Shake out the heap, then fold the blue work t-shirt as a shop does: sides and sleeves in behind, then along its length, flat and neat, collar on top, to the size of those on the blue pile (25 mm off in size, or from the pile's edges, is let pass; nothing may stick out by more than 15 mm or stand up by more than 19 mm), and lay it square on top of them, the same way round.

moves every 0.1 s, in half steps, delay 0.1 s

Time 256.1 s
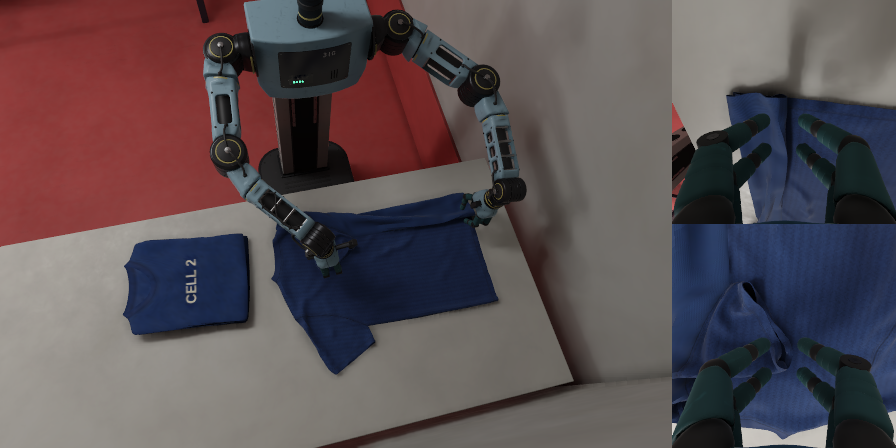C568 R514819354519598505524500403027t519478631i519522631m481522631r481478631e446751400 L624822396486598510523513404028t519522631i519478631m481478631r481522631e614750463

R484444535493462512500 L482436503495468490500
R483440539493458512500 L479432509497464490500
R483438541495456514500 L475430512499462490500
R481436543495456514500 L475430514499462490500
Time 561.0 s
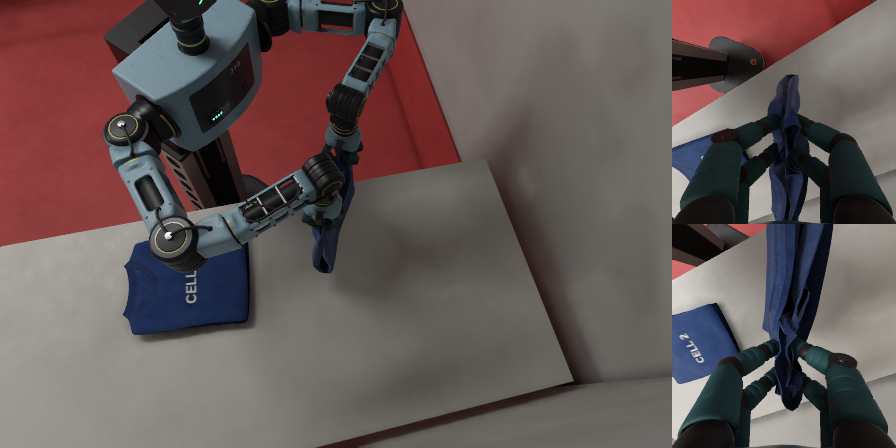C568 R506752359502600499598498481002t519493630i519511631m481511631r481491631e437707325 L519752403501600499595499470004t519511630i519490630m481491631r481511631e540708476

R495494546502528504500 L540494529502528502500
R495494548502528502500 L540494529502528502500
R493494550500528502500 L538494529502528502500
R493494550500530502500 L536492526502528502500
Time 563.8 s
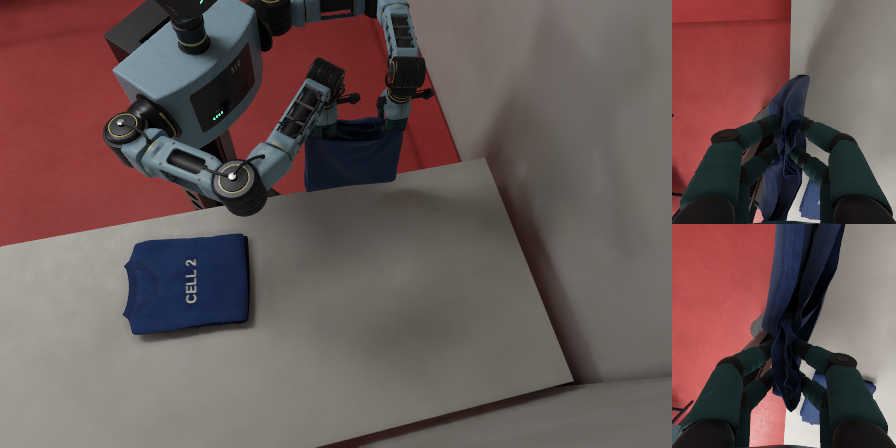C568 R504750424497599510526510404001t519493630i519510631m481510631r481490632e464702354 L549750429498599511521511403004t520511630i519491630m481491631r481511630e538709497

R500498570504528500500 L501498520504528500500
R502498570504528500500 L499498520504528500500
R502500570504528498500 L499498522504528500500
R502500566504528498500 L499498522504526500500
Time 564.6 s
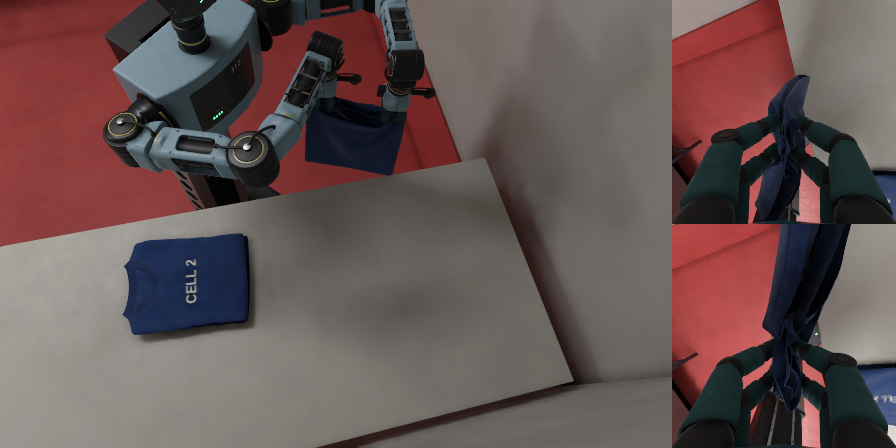C568 R505750444500599513498513401001t519493630i519510631m481510631r481490632e469701369 L550750436500599513495513401004t520511630i519491630m481491631r481511630e537709502

hold
hold
hold
hold
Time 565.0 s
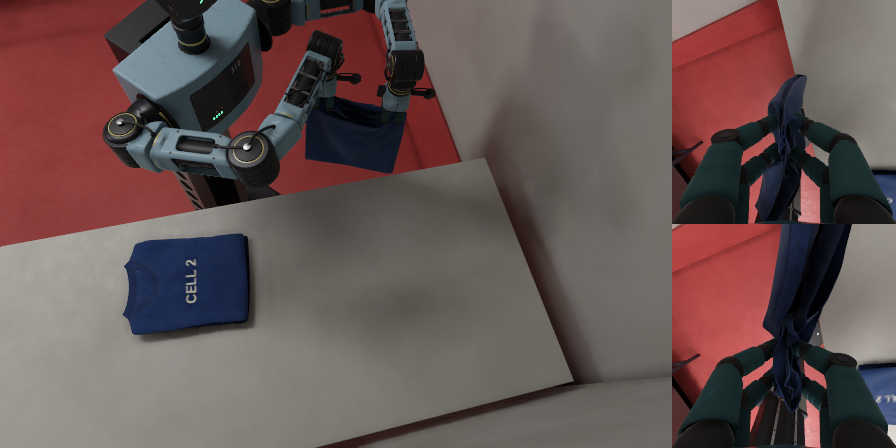C568 R505750444501599513497514401001t519493630i519510631m481510631r481490632e469701369 L550750435500599514494514401004t520511630i519491630m481491631r481511630e537709502

L494496498
R494498498
hold
hold
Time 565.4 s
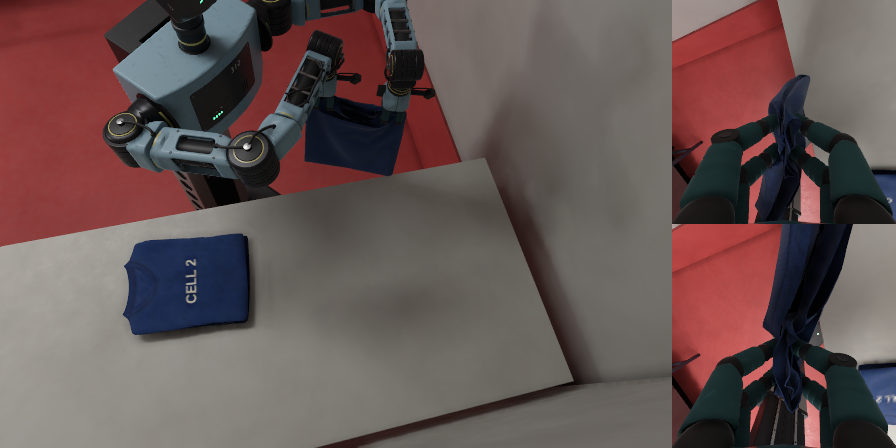C568 R505750444501599514497514401001t519493630i519510631m481510631r481490632e469701369 L550750435500599514494514401004t520511630i519491630m481491631r481511630e537709502

hold
L496498500
hold
hold
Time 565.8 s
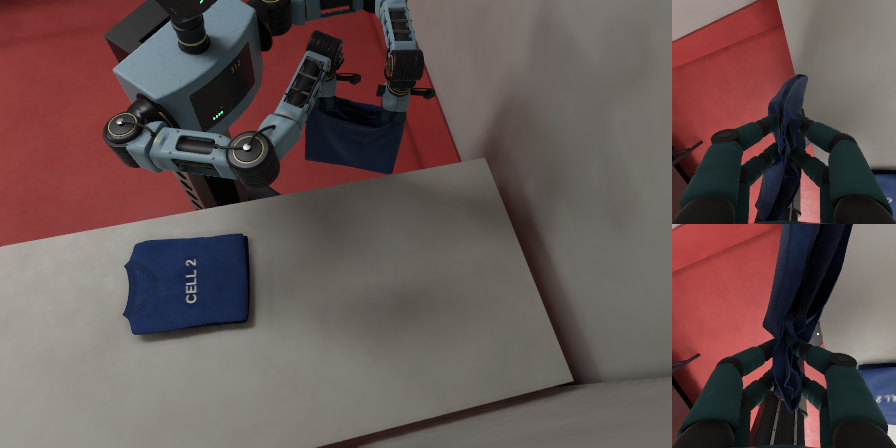C568 R505750444501599514497514401002t519493630i519511631m481510631r481490632e469701369 L550750435500599514494514401004t520511630i519491630m481491631r481511630e537709502

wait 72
B500500498
B500500493
B500500485
B499500477
B499499469
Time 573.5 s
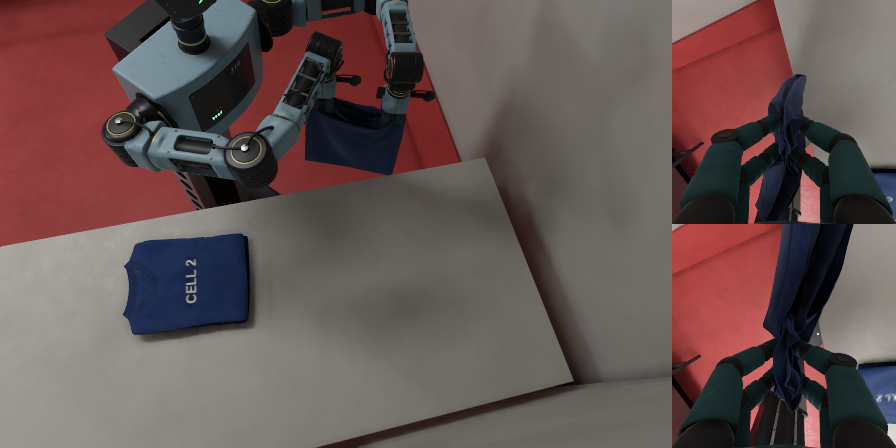C568 R505750442501599513495513401002t519493630i519511631m481510631r481490632e468701368 L550750433501599513492513401004t520511630i519491630m481491631r481511630e538709499

B499499461
R494498498 B499499453
B499499446
B499499440
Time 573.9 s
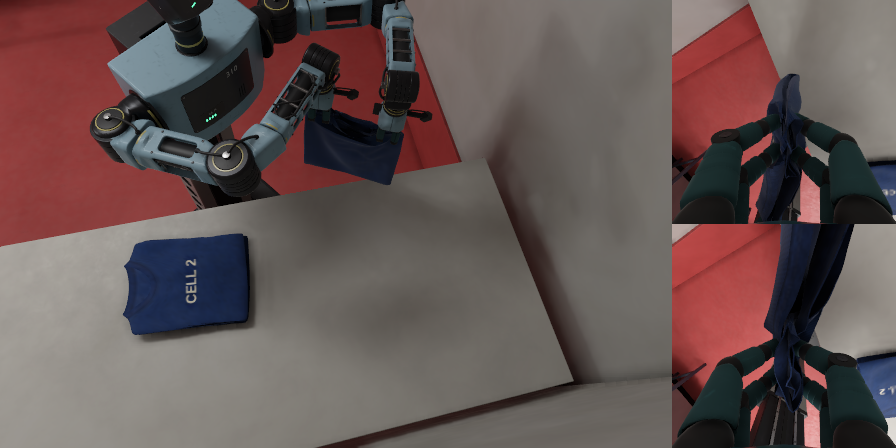C568 R504750433502599513484514402002t519493630i519511631m481510631r481490632e458701363 L547750418502599513481513403004t520511630i519491630m481491631r481511630e543709486

B499499434
B499499429
B498499426
B498499422
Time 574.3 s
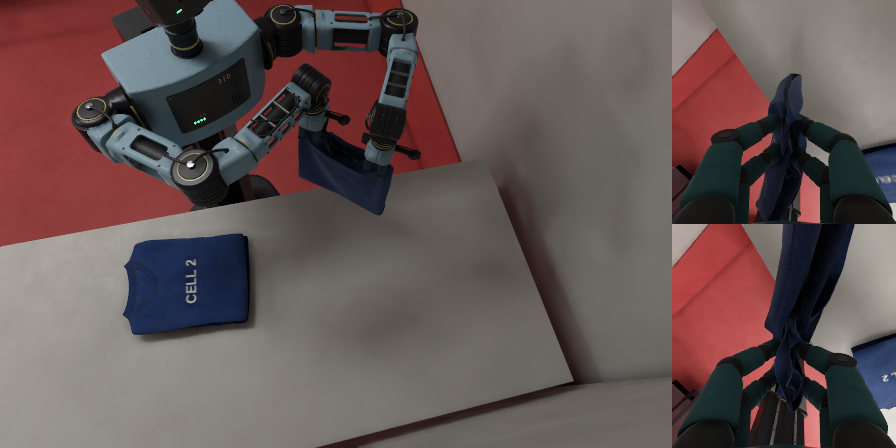C568 R500750417505599513465514407001t518493630i519511631m481510631r481491632e441701358 L540750394505599513462513408004t520511630i519491630m481491631r481511630e549709461

B498499419
B498498418
B498498417
B499499417
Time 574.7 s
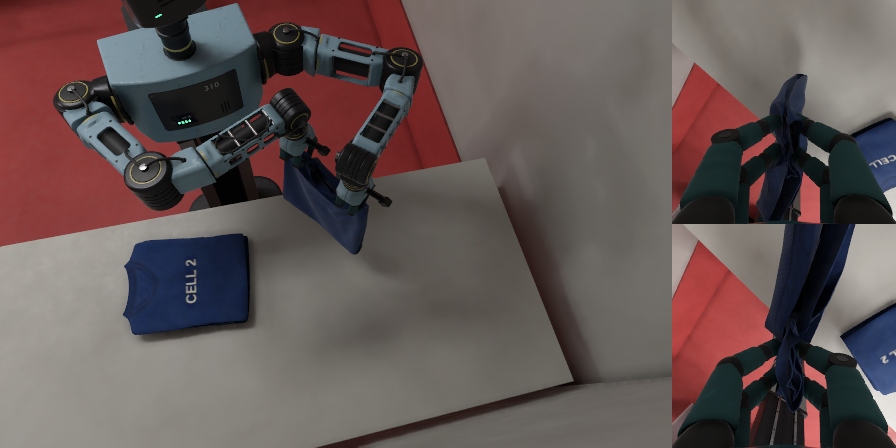C568 R490750400508599511444514418001t518493630i519510631m481510631r481491632e419701356 L523750368508599511441514420004t520511630i519491630m481491631r481511630e548709431

B499499418
B498499420
B498499423
B498499426
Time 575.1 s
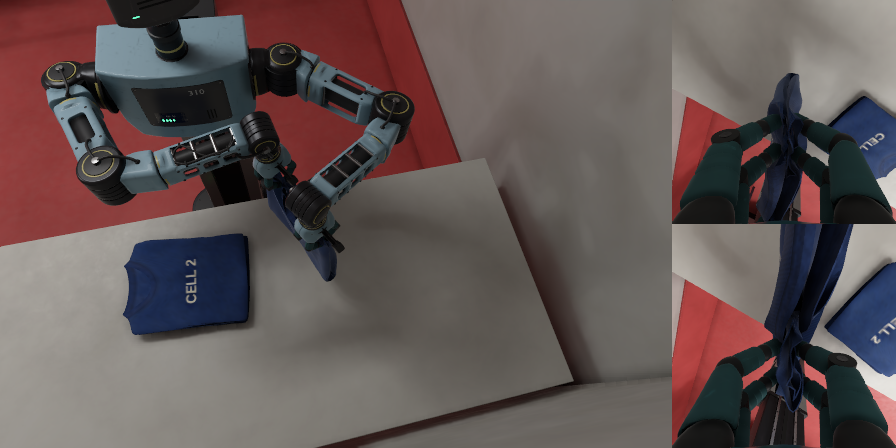C568 R477750384510599509426514434001t518493630i519511631m481510631r481491632e397701359 L501750345510599509424514437003t520511630i519491630m481491631r481511630e541709400

B499498430
B499499435
B499499441
B499499448
